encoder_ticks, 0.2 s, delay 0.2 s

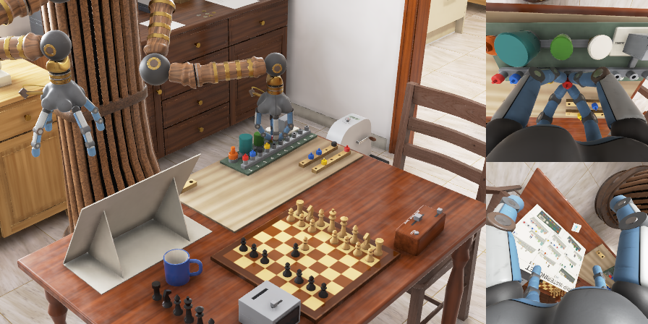R joints 96 78 -90 129 80 -97 -58, 450 -498 1089, 0 0 -100, 0 100 0, 195, tips 0 -110 179, 109 0 179, 0 109 179, -109 0 179. L joints -61 48 103 110 -46 -95 -95, 553 280 836, 0 0 -100, -72 69 0, 15, tips 0 18 176, 17 3 175, -3 -16 176, -17 -3 176. Torso joints 444. Base. Camera 2087 -1455 2042, -61 62 -49, 72 70 -1
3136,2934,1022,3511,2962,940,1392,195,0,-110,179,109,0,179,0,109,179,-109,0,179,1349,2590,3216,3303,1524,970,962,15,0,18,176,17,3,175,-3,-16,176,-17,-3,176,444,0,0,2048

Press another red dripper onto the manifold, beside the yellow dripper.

3136,2934,1022,3511,2962,940,1392,195,0,-110,179,109,0,179,0,109,179,-109,0,179,1334,2582,3220,3292,1520,992,982,0,0,9,171,4,-1,167,-2,-4,168,-3,-1,168,444,0,0,2048
